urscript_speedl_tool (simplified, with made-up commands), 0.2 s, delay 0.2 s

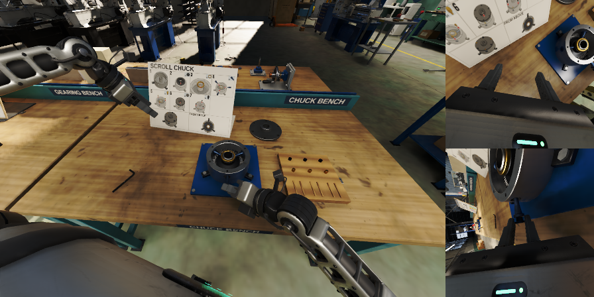R 18 425 222, -63 56 55, 64 76 -4, 21. L -255 285 459, 42 86 28, 56 0 -83, 70. Base. Head 19 47. Camera 493, 0 73 68, 100 0 0

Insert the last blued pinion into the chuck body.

right: speedl(in_tool([0.023, -0.005, 0.013, 0.00, 0.00, 0.00]), a=5)
right: rq_move(255)
left: speedl(in_tool([0.000, 0.000, 0.000, 0.00, 0.00, 0.00]), a=5)
left: rq_move(93)
set_base([0.000, 0.000, 0.00])
set_head([0.00, 0.00])
